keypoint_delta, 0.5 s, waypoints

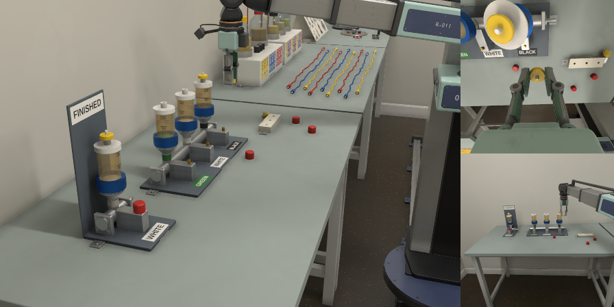R 1 363 1442, 0 100 1, 32 -1 95, 25. Base. Camera 560, 0 38 93, 100 0 0

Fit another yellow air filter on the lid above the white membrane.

R416451403502500502499501494 B500500500
